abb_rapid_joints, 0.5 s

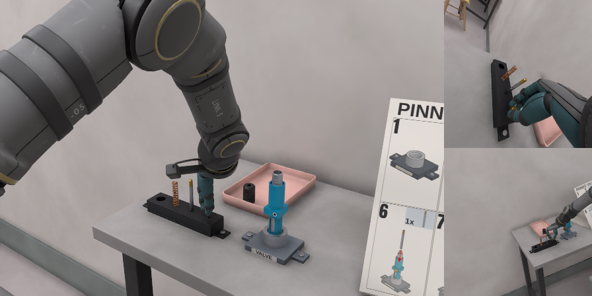R joints 17 52 28 92 24 15 -71, 569 115 847, 0 0 -100, 71 71 0, 5, tips 13 29 104, 20 47 106, 5 48 105. Torso joints 578. Base. Camera -23 -360 1284, 74 55 -39, 59 -80 -1
MoveAbsJ [17.2,51.8,27.6,91.8,23.8,15.2,-71.2], vmax, fine, tool0;
g_MoveTo 5.1;
Set_thumb [13.0,29.4,104.3];
Set_index [19.8,46.7,105.8];
Set_middle [5.3,47.6,105.5];
Set_torso [577.8];
Set_base [0.0,0.0,0.0];

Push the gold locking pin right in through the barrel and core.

MoveAbsJ [19.5,42.4,29.4,99.7,20.2,12.1,-75.5], vmax, fine, tool0;
g_MoveTo 0.0;
Set_thumb [13.0,34.0,103.0];
Set_index [19.3,44.8,105.2];
Set_middle [5.1,45.1,104.5];
Set_base [-0.1,0.0,0.0];
